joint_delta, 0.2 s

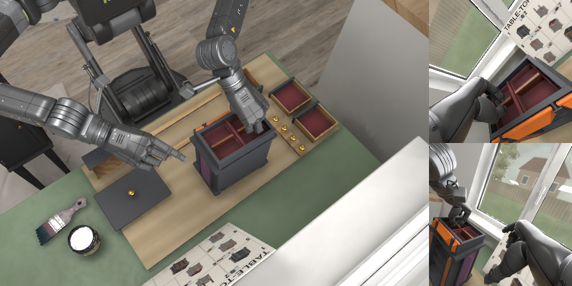R joints 106 59 -98 94 102 -22 12, 617 -198 1084, 33 49 -81, 80 30 52, 71, tips 15 -12 123, 15 105 124, 6 44 74, -10 40 66, -22 39 60. L joints 115 4 -112 62 79 -69 57, 653 24 1026, 4 20 -98, -100 3 -3, 1, tips 16 -38 124, 24 -55 126, 6 -55 125, -11 -43 56, -21 -40 52. Torso joints 255. Base. Camera 967 -325 1887, -34 26 -90, 59 81 1

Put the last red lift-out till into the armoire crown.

R503518493479546406439479t500515501i500483498m500500500r500500500l500500500 L500500500501500500500499t500501500i500499500m500499500r500500499l500499500
